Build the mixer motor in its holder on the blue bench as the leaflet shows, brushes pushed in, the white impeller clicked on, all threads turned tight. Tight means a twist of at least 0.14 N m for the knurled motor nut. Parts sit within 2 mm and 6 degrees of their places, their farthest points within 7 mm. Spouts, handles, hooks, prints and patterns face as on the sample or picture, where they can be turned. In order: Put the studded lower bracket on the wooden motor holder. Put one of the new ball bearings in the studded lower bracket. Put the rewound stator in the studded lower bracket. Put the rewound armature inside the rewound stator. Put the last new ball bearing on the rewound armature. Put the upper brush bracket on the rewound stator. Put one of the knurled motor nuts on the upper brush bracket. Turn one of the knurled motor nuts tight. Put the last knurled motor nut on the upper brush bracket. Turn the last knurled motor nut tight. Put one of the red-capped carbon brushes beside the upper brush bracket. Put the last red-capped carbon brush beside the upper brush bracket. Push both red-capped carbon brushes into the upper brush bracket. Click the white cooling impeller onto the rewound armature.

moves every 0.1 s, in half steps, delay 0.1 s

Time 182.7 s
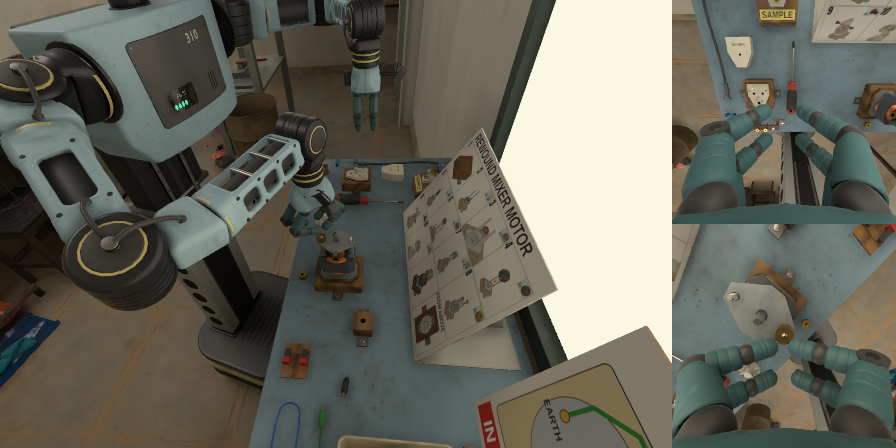C544 R479615366500600500420500440008t518487608i519512607m481515609r481485609e434564305 L510590434500600500490500400025t519521631i519479631m481479631r481521631e486540506

R489472492500440500500
Ri500502501
Ri500501501
hold
hold
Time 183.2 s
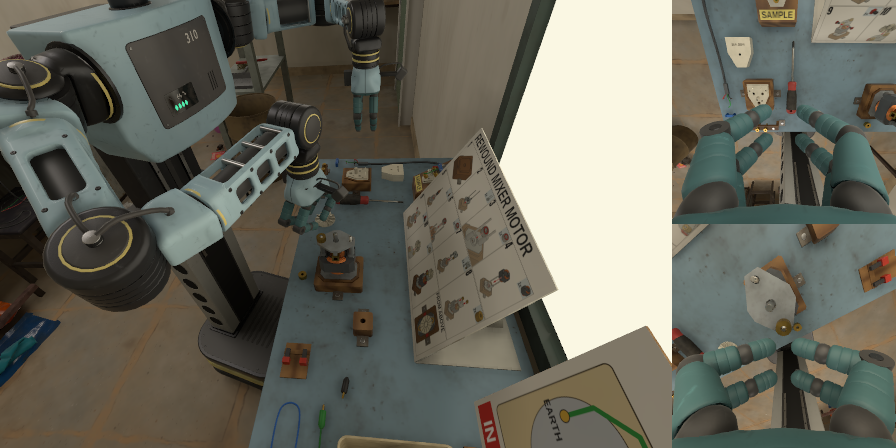C544 R478610364500600500443500418013t518485609i519515609m481515609r481485609e434560302 L511590433500600500490500400025t519521631i519479631m481479631r481521631e487540506

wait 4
R499500498
hold
hold
R497498499
hold
hold
Rt500499502i500501502m500501502r500499502
R497500499t500489513i500511513m500511513r500489513
Rt500473521i500529522m500529522r500471522
Rt500456519i500541520m500542520r500458520
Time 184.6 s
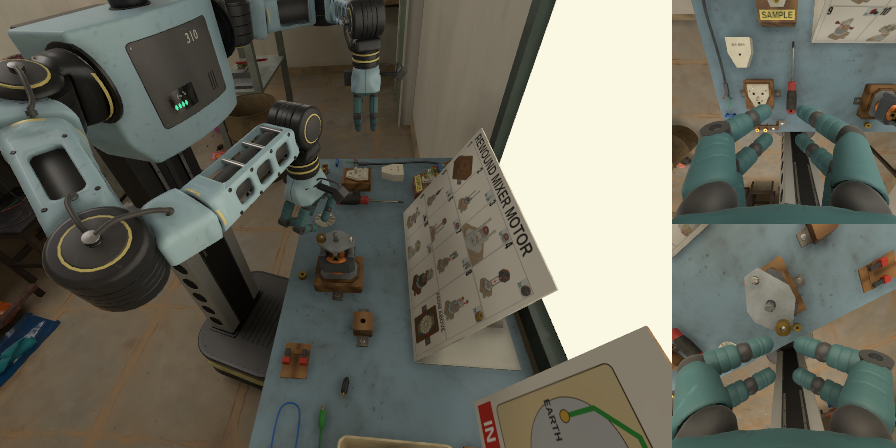C544 R478610364500600500443500418023t519480617i519519615m481519615r481481615e434560302 L511590433500600500490500400025t519521631i519479631m481479631r481521631e487540506

Rt500462510i500538512m500538512r500462512
Ri500529502m500529502r500471502
Rt500489499i500516499
Rm500508499
Rm500503500r500497500
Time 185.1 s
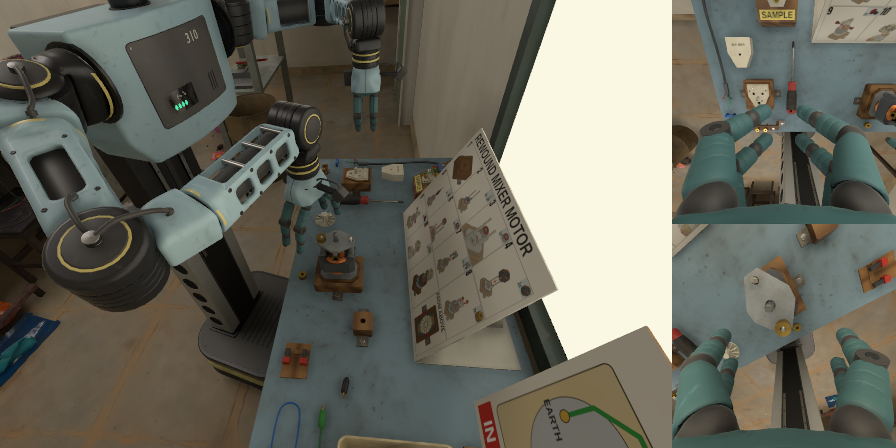C544 R478610364500600500443500418112t519436631i519564631m481564631r481436631e434560302 L511590433500600500490500400025t519521631i519479631m481479631r481521631e487540506

R496500497500486500500t500512500i500488500m500488500r500512500
R495500494500456500500
R492502488500426500500t500512500i500488500
R493504486500408500500t500511499i500489499m500490499r500510499
R495504485500400500500t500512500i500489500m500489500r500511500
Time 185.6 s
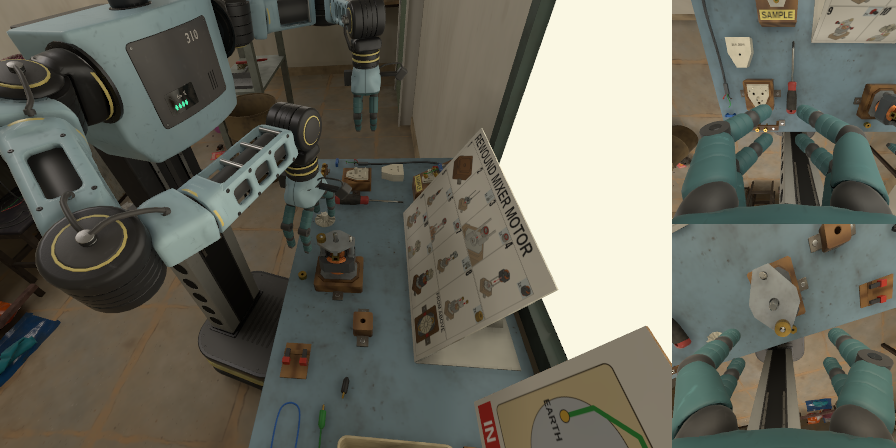C544 R478611363500600500465500406090t519447631i519553631m481554631r481447631e433559302 L511590433500600500490500400025t519521631i519479631m481479631r481521631e487540506

R497504484500396500500t500512500i500488500m500488500r500512500
R499504483500396500500t500512500i500488500m500488500r500512500
R501504484500396500500t500512500i500488500m500488500r500512500
R504504485500396500500t500512500i500488500m500488500r500512500
R506504484500396500500t500512500i500488500m500488500r500512500
